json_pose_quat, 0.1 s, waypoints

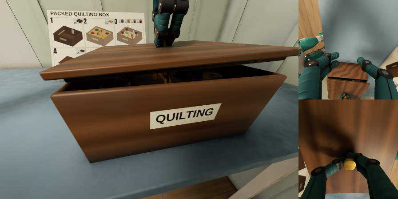R 376 -161 162, 1 -2 -100, -97 24 -1, 3, tips 0 -13 144, 12 5 145, -12 9 146. L 434 186 190, -5 -26 -97, 99 -16 0, 44, tips 0 31 146, 12 -30 147, -12 -30 147. Base. Head -25 32. Camera 181 -39 161, 77 -37 -52, -43 -90 0
{"right": {"position": [0.376, -0.161, 0.162], "rotation": [0.002, 0.615, -0.788, 0.011], "gripper": 0.003, "thumb": [0.000, -0.013, 0.144], "index": [0.012, 0.005, 0.145], "middle": [-0.012, 0.009, 0.146]}, "left": {"position": [0.434, 0.186, 0.190], "rotation": [0.084, 0.756, 0.641, -0.102], "gripper": 0.044, "thumb": [0.000, 0.031, 0.146], "index": [0.012, -0.030, 0.147], "middle": [-0.012, -0.030, 0.147]}, "base": [0.000, 0.000, 0.000], "head": [-0.443, 0.551]}

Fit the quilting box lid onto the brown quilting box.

{"right": {"position": [0.378, -0.163, 0.153], "rotation": [-0.008, 0.620, -0.784, 0.020], "gripper": 0.000, "thumb": [0.000, 0.008, 0.133], "index": [0.012, -0.007, 0.139], "middle": [-0.012, -0.009, 0.138]}, "left": {"position": [0.434, 0.188, 0.190], "rotation": [0.083, 0.755, 0.642, -0.103]}, "base": [-0.001, 0.000, -0.001], "head": [-0.441, 0.551]}
